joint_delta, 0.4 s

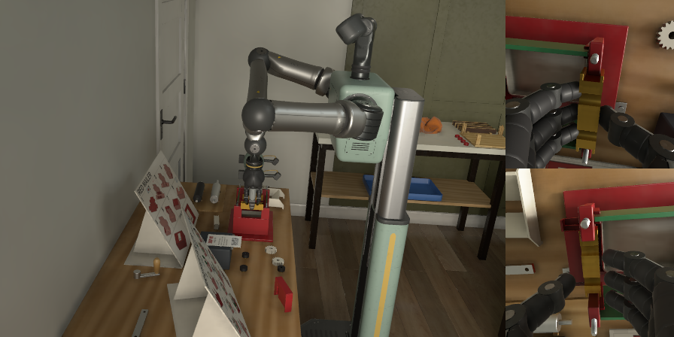R joints 107 17 -123 120 -60 2 98, 403 -87 127, -1 -5 -100, 0 100 -5, 27, tips 0 -23 145, 23 21 146, 0 22 147, -23 21 147. L joints 98 29 -113 123 -64 -4 92, 399 82 132, 0 -10 -100, 0 100 -10, 12, tips 0 15 142, 23 -15 145, 0 -15 146, -23 -15 146. Torso joints 811. Base. Camera 385 1793 909, 1 -94 -35, -100 -3 6

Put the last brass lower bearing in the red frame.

R500500500500500500500499t500501500i500501500m500500500r500500500 L461492482474519463476488t500471484i500519492m500520492r500520491 B500500500
